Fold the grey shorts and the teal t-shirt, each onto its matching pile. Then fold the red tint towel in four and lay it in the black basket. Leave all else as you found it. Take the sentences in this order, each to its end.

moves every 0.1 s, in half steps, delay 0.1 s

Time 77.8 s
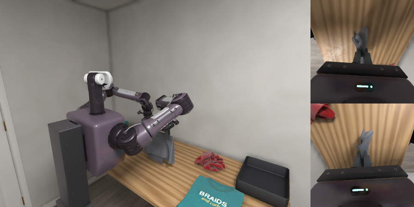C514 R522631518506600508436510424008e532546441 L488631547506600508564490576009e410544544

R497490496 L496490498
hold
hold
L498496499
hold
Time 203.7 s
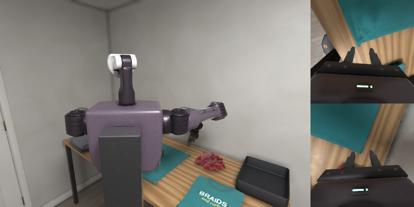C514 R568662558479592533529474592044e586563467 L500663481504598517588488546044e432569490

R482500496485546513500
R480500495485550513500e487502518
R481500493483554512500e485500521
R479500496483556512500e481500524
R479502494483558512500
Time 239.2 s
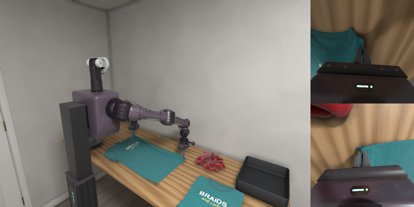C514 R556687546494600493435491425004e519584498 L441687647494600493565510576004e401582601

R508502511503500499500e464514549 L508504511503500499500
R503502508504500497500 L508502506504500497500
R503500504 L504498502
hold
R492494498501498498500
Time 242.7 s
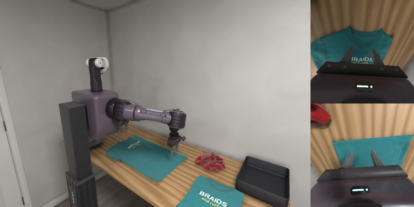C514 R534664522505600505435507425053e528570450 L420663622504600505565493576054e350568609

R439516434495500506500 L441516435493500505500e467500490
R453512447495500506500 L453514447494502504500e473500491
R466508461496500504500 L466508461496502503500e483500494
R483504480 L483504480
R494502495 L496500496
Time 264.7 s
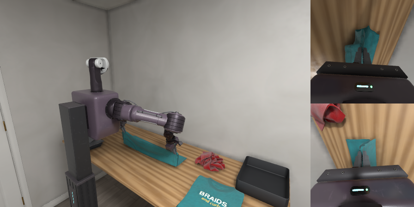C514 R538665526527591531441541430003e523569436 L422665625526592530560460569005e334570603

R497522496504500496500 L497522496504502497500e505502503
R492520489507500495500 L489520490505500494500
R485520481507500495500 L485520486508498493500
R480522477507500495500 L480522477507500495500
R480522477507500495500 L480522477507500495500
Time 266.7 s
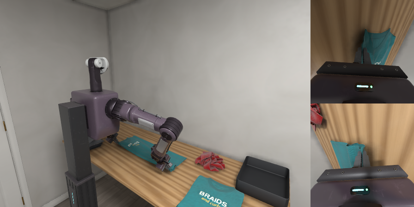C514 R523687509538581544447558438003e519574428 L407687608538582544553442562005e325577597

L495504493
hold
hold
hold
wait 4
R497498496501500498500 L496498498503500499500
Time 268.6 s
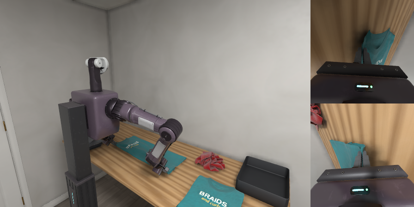C514 R519688504542577549450564442003e518576428 L403688603542577548550436558005e323580595

hold
hold
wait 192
R500498500500500500510 L498498499501500498504
R502496501500500500515 L500496500501500498514
R504494502 L503496504500500500500
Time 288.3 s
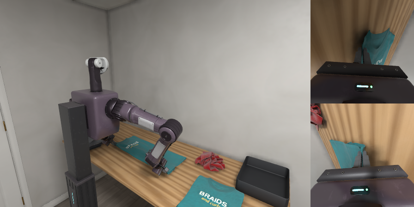C514 R518688504542577549450564442003e518576428 L403688602542576549550435558005e323581594

R504494504501502498527 L504494506500500500526
R504494504 L504494504
R503492504500500500515 L503492504500500500505
R500490500 L500490500
R497490496 L497490496
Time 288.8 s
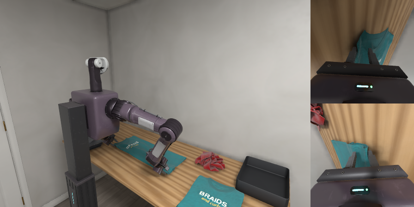C514 R520687505542577548450564442036e518575428 L404687604542576549550436558036e323580594

R492488489 L493486492
R487484485 L487484487
R483482480 L483482480
R481480479 L481480479
R483478480 L483478480
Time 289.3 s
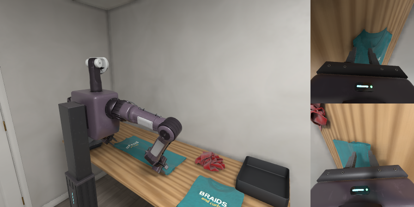C514 R518683502542577548450564442036e517573424 L401683601542577549550436558036e320577593

R484472483 L483474480
R482466482 L483466480
R484464483 L484462483
R487468485 L487468485
R490476488 L492478489
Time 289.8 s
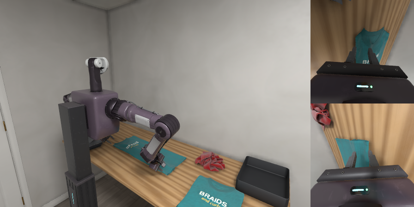C514 R513675497542577548450564442036e513566418 L397675596542577549550436558036e314572588

R496488496 L496488496
hold
hold
hold
R502494510496498504503 L512494499494498504503
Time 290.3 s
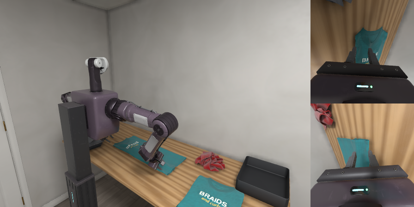C514 R512672496542577548450564442036e511564416 L396672595542577549550436558036e312570587

R505490521489496508506 L527490500487496507507
R511486523487496509500 L534488504486496511500
R512484526486494511500 L536486504485496513500
R513484524486494511500 L536484504483496512500
R513484524484494510504 L534484504483496512504
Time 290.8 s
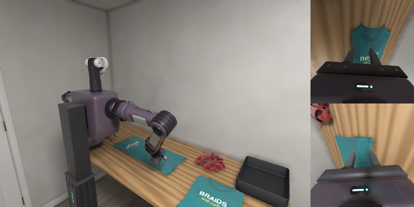C514 R514669502535583543448555435042e509562414 L403669596535584542552446566043e314569588

R512484526483494512500 L533484505482496513500
R514482525483494512500 L534482508481496515500
R513482527481494511505 L537482507481494515504
R516480535477492515500 L546480503478492518500
R520480541473492518504 L553480497473492522504
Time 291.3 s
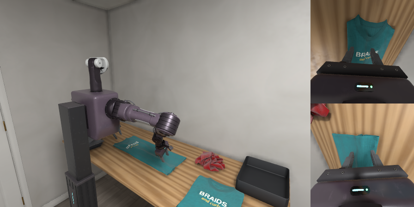C514 R518665509526591532447541425051e515565421 L413665598525592529555461574051e329573600

R522484545473492518500 L555484489470492523500
R519488547474488516505 L555490480474490521506e610492530
R514492552482478509500 L555492470483480512500e604482521
R514496556491472504506 L557494462493470505505e596474514
R513496560495468502500 L559498454496468503500e602466506
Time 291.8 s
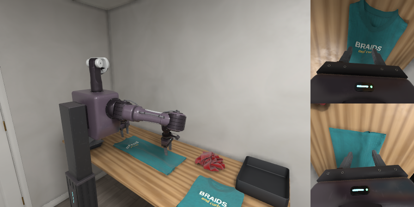C514 R524661524509599511454514412060e527570446 L430661595506600507549491587061e358572610

R512498562495468502506 L568498449497466501506e606460499
R512498566495468502500 L574498445496466500500e606468488
R511500568495468502506 L577500440496466500506e608486476
R507498571496468500500 L578498438497466501500e606490468
R507496571496468500505 L580498435497466501506e603498460
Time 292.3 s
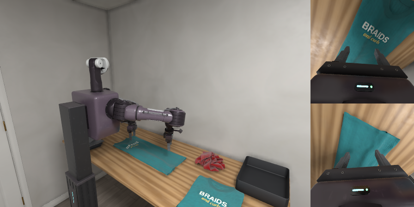C514 R528661542503600507483507402078e529572466 L450661581502600505519495598078e388564609

R504498569495468502500e488492590 L581498431496466500500e596504456
R505496570496468500506e483476597 L581496431496466500505e591496447
R507496571496468500500e476474597 L580498435496466500500e589484435
R506500564495470502503e469478594 L572500440497468501503e579494437
R505496552497476501500e470478577 L556496454498476499500e555504449
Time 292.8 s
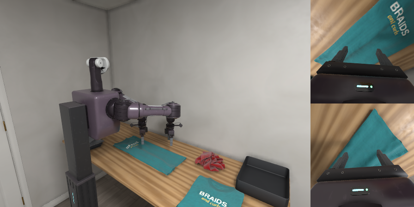C514 R530661562500600502514502401089e525568490 L474661563500600501486499599089e415562595

R503494535498484499500e475486555 L536498469498484499500
R499496515e485494530 L514498485498492499500
R496498503501498498500
R496498498
hold
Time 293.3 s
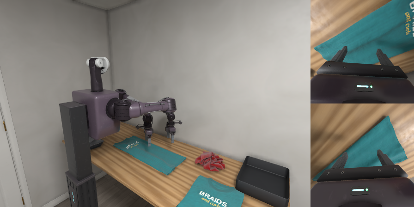C514 R532660570500600500527500404092e520564501 L484660556499600500472500596092e423563587

hold
hold
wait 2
L496498500 B500500501
B499496509
B496489522
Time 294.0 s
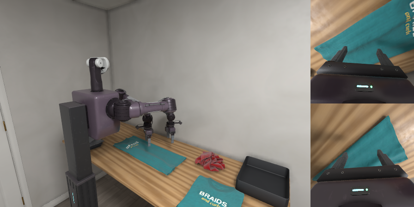C514 R531660570500600500527500404092e521564501 L483660557499600500472500596092e423563587

B492481536
B490474547
B489469557
B488465565
B487463570
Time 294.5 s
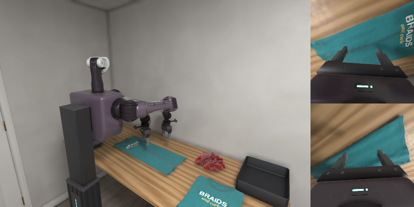C514 R523660580500600501544501410092e524564509 L478660558499600500456500590092e414563579

B487462571
B487462571
B487464568
B488467562
B490472553
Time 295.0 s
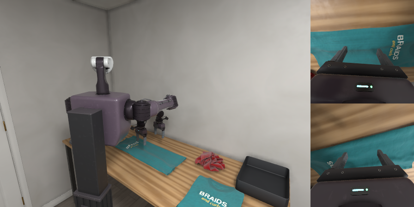C514 R506660592500600500566500425092e526564524 L469660558499600500434500575092e402563562

B492478543
B494484531
B496491518
hold
L496498498
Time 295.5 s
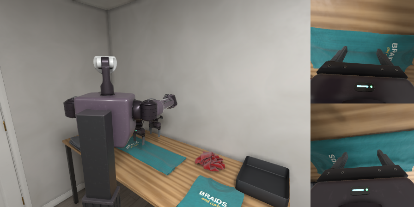C514 R498660596500600500575500434092e525564532 L465660558499600500425500566092e397563551

hold
hold
hold
R499512497 L499512497
R496530498 L498530499
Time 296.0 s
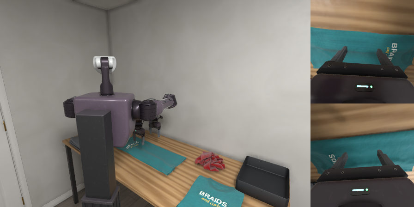C514 R497660596500600501575501434092e526564532 L464660558499600500425500566092e397563551

R493550501 L496550500
R490564502500498500500 L497564501501498498500
R493566501 L498568499
R494562499500498500500 L498564499
R496554498 L496554498
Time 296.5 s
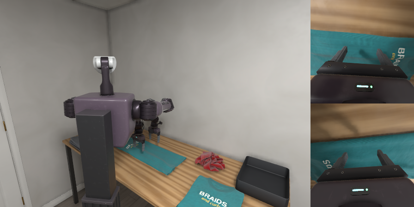C514 R496676597500600500575500434092e520572533 L464677559500600500424500565092e399572550

R496546498 L497546496e516524490
R496538498 L499538497
R497532496 L498532499
R497522496 L496524498
R497514496 L496516498
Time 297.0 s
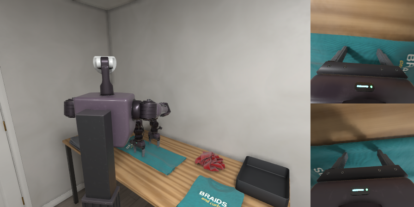C514 R496689597500600500576500435092e514580534 L464689559500600500424500565092e402579547

R497506496
hold
L498498499
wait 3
L497500496
R498496495
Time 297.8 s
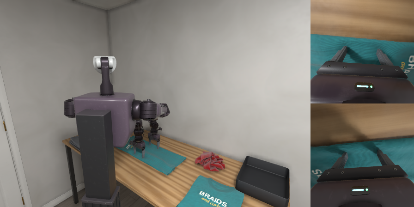C514 R496690597500600500576500435092e513582534 L464690559500600500424500565092e403580547

L499498497
hold
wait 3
R497500496 L496500498
L497502496
R498502495 L497502496
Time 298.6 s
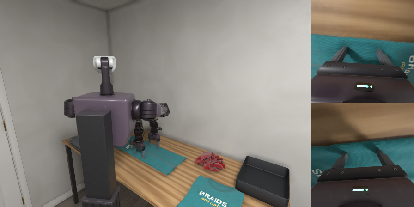C514 R496690597500600500576500435092e513582534 L464690559500600500424500565092e403581547

L498502499
R499500497 L498502499
R499500497
R497502496 L496502498
hold
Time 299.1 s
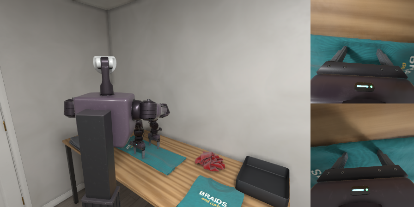C514 R496691596500600500576500435092e513583534 L464691558500600500424500565092e403581547

R499500497 L498502499
R499502497 L498502499
L497502496
R497500496501500498492 L497502496500498500492
R497502496 L498504499
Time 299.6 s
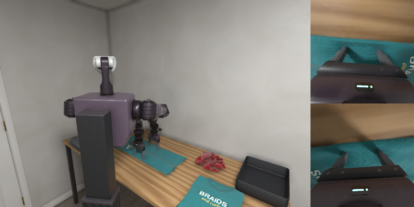C514 R496692597500600500576500435092e512583534 L464692558500600500424500565092e403581546

hold
hold
R499504497
L497504496
R498502495500500500492 L497504496500500500492
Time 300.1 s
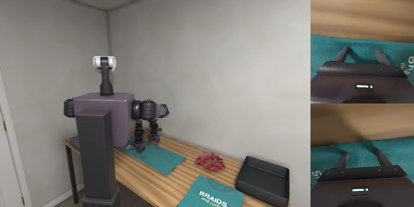C514 R496692597500600500576500435084e512583534 L464692559500600500424500565084e403582546

hold
R499504497500500500492 L499504497500500500492
hold
R498504495500500500492 L497504496498502499492
hold
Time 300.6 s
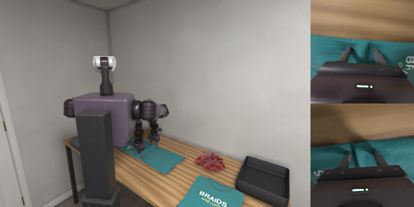C514 R496692597500600500576500435069e512583534 L464692559500600501424499564069e403582546

R497504496500500500492 L496504498500500500492
hold
R498504495500500500491 L497504496500500500492
hold
R499504497500500500492 L497506496498500499492
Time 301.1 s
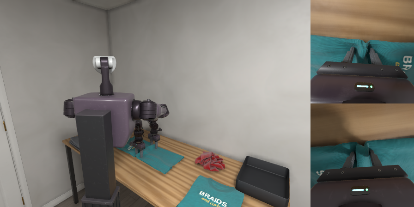C514 R496692596500600501576500435045e512583534 L464692559500600501424499565045e403582546

hold
R498504495500500500492 L497506496499500502492
hold
R497504496500500500492 L499504497498500499491
L499506497498500499500
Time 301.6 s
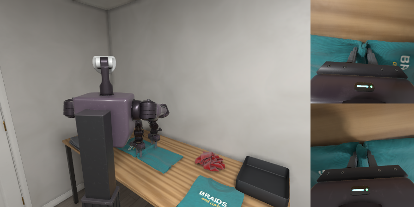C514 R496692597500600501576500435029e512583534 L464692559500600501424499565030e403582546

R497504496498500499491 L497506496500500500492
hold
R498506495500500500493 L497504496498500499493
R498504495500500500493 L497506496497500501493
L496506498499500502495
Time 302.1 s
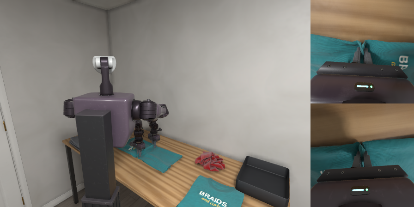C514 R496692597500600500576500435009e511583534 L464692559500600501424500565010e403582546

L496506498500500500495
L496506498500500500495
L496504498
hold
hold
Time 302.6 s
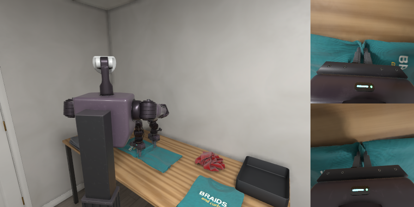C514 R496692597500600500576500435008e511583534 L464692559500600501424500565009e403582546

hold
R500502496
hold
R497504496
R497504496500500500500
L497506496
hold
hold
hold
L497504496
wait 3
R500502496
L496506498
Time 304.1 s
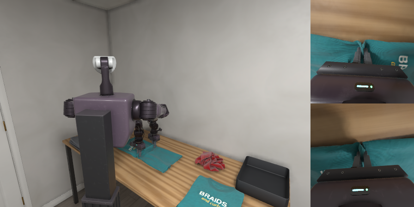C514 R496692597500600500576500435008e511583534 L464692559500600501424499565008e403582546

hold
R497504496
L497504496
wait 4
R500502496 L496506498
hold
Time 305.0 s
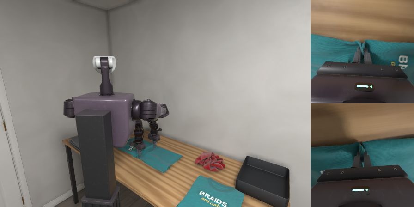C514 R496692597500600500576500435008e511583534 L464692559500600501424499565008e403582546

L497504496
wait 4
L496506498
hold
R497504496
hold
L497504496
hold
hold
R500502496 L497506496
hold
hold
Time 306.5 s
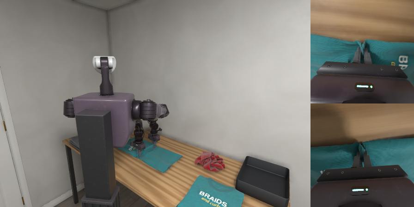C514 R496692596500600500576500435008e512583534 L464692559500600501424499565008e403582546

L496504498
R497504496
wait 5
L497506496
hold
L497504496
hold
hold
R499494497 L497496496
R499484497 L496484498
R499470497 L496472498498500499500
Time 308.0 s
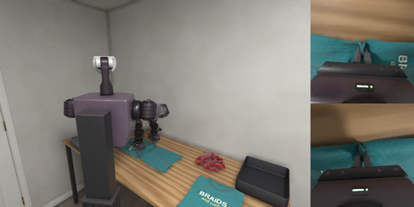C514 R496691597500600500576500435008e512583534 L464691558500600501424499565008e403582546

R498458495 L497460496
R498454495 L497454496
R498454495 L496456496
R499454497 L496456498
R499456497 L496456498
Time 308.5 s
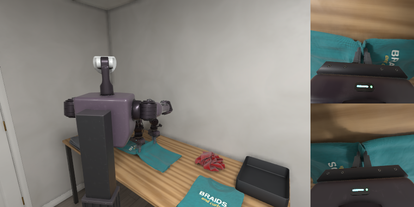C514 R496680596500600500576500435008e518577534 L464680558500600500424500565008e400576549

R499456497 L498458499e497474505
R500456496 L496458498e497474505
R499456497 L497456496e496476504
R499456497 L497456496
R497456496 L496458498
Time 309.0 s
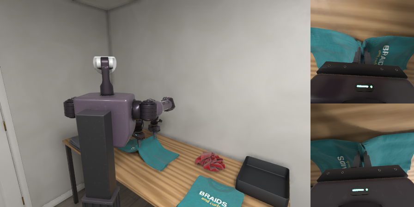C514 R496668597500600500576500435008e522570533 L464668558500600500424500565008e397569551

R497456496 L496458498498500499500
R498458499 L496456498
R499456497e497472505 L497456496e499466502
R499456497e494464504 L498458499e505454498
R499458497500498500500e494470504 L497458496e501462498
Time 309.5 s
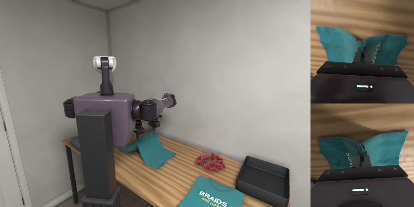C514 R496657597500600500576500435008e525563532 L464657559500600500424501565008e395562552

R497466496 L497466496e501476498
R497474496 L496476498e504482497
R499486497 L496486498e501488498
hold
hold
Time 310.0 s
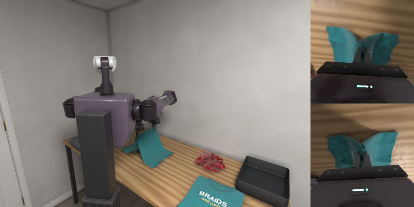C514 R496650597500600500576500436008e525558532 L464650558500600500424501565008e395554551

hold
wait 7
R496488498 L496490498
R496476498e495484502 L496478498501500503500
R496464496501502503500e498472499 L495464497e508468493
R496456494503502504500e503470495 L496456496502502501500e506458492
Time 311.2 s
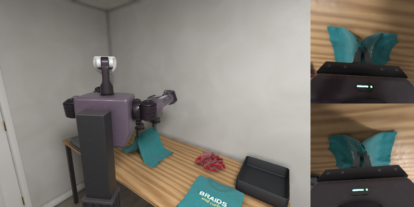C514 R496648597500600500576500436008e525556532 L463648559499600500424500565008e395553551

R498452495e501468494 L496452496504502502500e504460491
R498454495502502501500e497468496 L495452497e504466491
R495452497501502503500e498472495 L495454497501502503500e504464488
R495452497501500503500e498476495 L494454499503502504500e505458485
R496452496502502501500e498474495 L495454497e505460485
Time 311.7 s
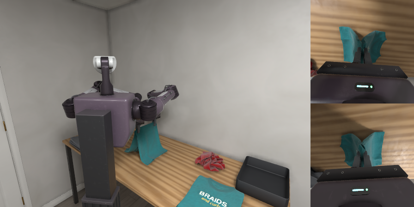C514 R496635596497600502575504434008e527547529 L463636558497600502425497566008e395541548

R497452496504502502500e497468492 L495452497504500502500e504458484
R496454496503502504500e496472494 L495452497e505456480
R496454496e496478494 L493454496501502503500
R496454496502500501500e494476495 L493456496503502504500
R495456497503500504500e493470492 L494456499e505468480
